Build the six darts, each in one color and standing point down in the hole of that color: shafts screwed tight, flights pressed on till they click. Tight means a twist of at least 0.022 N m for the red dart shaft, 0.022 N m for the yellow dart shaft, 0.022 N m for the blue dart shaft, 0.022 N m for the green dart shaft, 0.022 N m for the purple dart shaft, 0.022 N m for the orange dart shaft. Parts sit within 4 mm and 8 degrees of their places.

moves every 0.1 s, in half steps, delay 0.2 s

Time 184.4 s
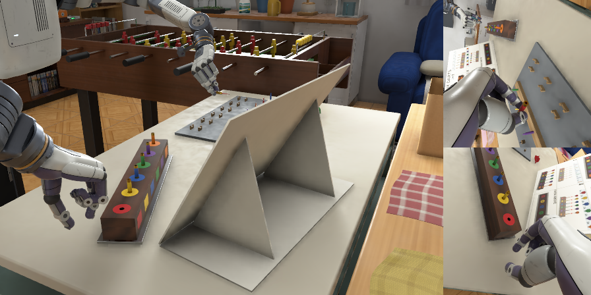C524 R445589388500600501567499575010t515529624i515564625m506543574r490540566l478539560e353521368 L493586562550583476543500590000t515463625i516445626m507456566r490459559l478460554e421518640

L481476400510480527500e568512463
L478480394510480529500e577508456
L477484390508480531500
L476488393508478531500
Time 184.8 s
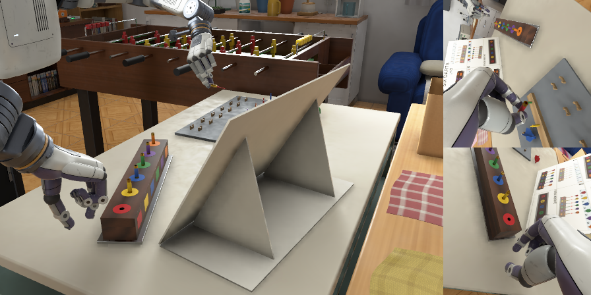C524 R445589388500600501567500575010t515529624i515564625m506543574r490540566l478539560e353521368 L489578546539591486533501595000t515463625i516445626m507456566r490459559l478460554e430520635

L478492392506478531500
L478496394504480530500
L478498394502480530500e569504420
L478498394502478530500e564500415
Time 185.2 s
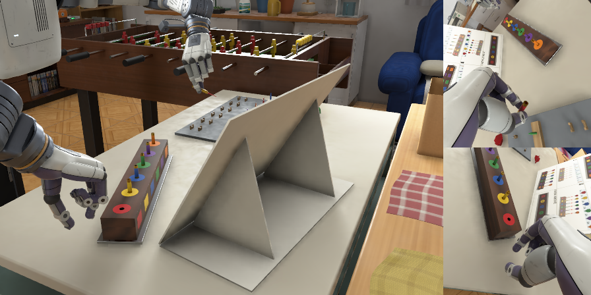C524 R445589388500600501567500575010t515529624i515564625m506543574r490540566l478539560e353521368 L484575523519598496518500598000t515463625i516445626m507456566r490459559l478460554e447522622

L479498396502478530500e557502413
L476500393503480532500
L478500394500480531500
L479500396498480529500
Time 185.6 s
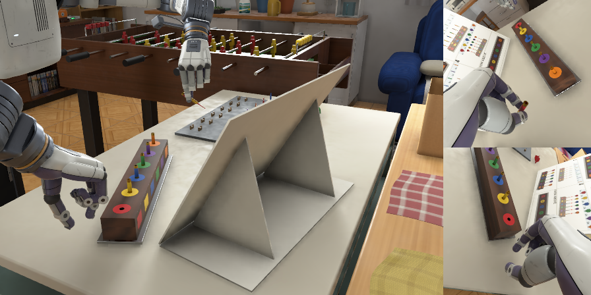C524 R445589388500600501567500575010t515529624i515564625m506543574r490540566l478539560e353521368 L479575502498600500503501600000t515463625i516445626m507456566r490459559l478460554e461523604

L479502396496480529500
L477500399496480529500e521514416
L477502399494478530500e516514419
L479502396494478530500e512518418
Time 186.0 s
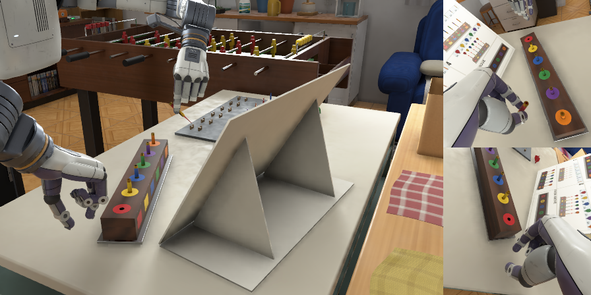C524 R445589388500600501567500575010t515529624i515564625m506543574r490540566l478539560e353521368 L473575480476597497489500599000t515463625i516445626m507456566r490459559l478460554e469527586

L477504397494480530500e506524419
L477502397492480530500e500526420
L477506397490478529500e494532424
L477508399490478529500e490532424
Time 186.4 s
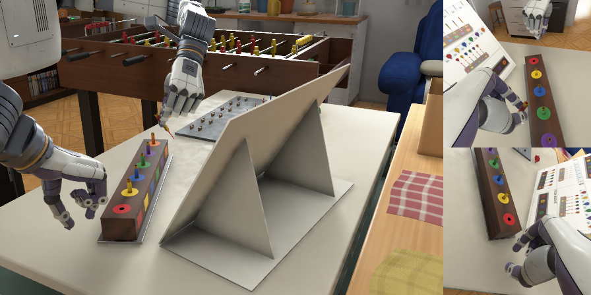C524 R445589388500600501567500575010t515529624i515564625m506543574r490540566l478539560e353521368 L468575458456589489475499597000t515463625i516445626m507456566r490459559l478460554e471530568

L477510401489480527500e485534428
L477510399487480527500e479536429
L476516403487480527500e473542430
L479522410487480525500e470542433
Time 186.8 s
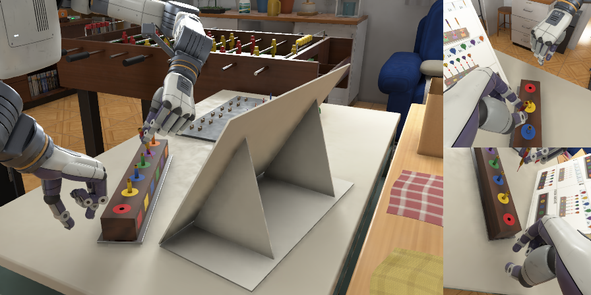C524 R445589388500600501567500575010t515529624i515564625m506543574r490540566l478539560e353521368 L463576436441577476461499592000t515463625i516445626m507456566r490459559l478460554e470537552

L482532424488482521500
L485538440491486514500
L490534461494490509500
L496526478497494505500
